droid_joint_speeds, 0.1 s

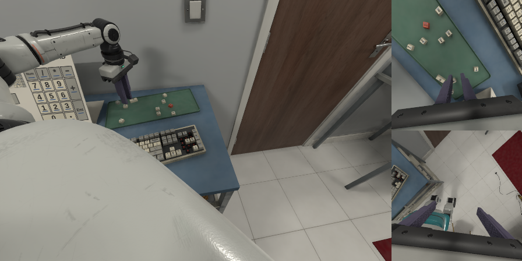R joints 161 40 -116 100 -36 106 -125, 314 -200 1265, 0 0 -100, 0 -100 0, 128. L joints 73 91 -77 82 86 -89 -71, 343 640 923, -5 8 -100, -89 -46 1, 25. Torso joints 370. Base. Head 41 49. Camera 129 52 1337, 50 44 -75, 66 -75 0

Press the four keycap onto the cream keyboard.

[0.00, 0.00, 0.00, 0.00, 0.00, 0.00, 0.00, 0.00, -0.11, -0.18, -0.03, -0.62, 0.04, 0.11, 0.47, 0.81, 0.000, 0.000, 0.000, 0.00, 0.00, 0.00]
